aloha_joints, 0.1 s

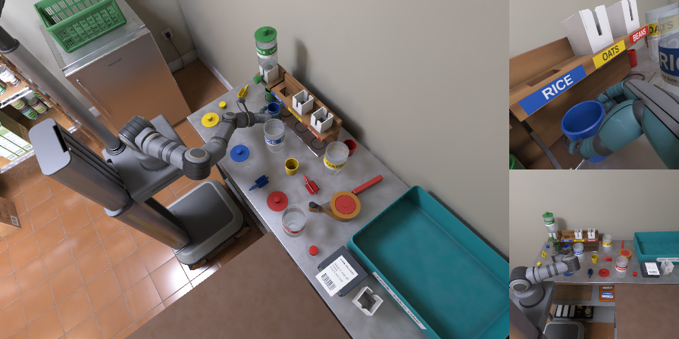R joints 72 87 61 118 -3 -59 4, 581 -91 76, 84 35 -42, 39 -92 0, 47, tips 13 6 105, 17 67 105, 3 66 105. Torso joints 590. Base. Camera 145 -754 1082, 17 42 -89, 81 -58 -12
[1.265, 1.520, 1.071, 2.054, -0.061, -1.025, 0.070, 0.59, 0.013, 0.006, 0.105, 0.017, 0.067, 0.105, 0.003, 0.066, 0.105, 0.590, 0.000, 0.000, 0.000]

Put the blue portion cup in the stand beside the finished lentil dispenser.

[1.149, 1.556, 1.077, 1.877, -0.038, -0.971, 0.066, 0.40, 0.014, 0.022, 0.103, 0.018, 0.057, 0.104, 0.003, 0.060, 0.104, 0.590, 0.000, 0.000, 0.000]
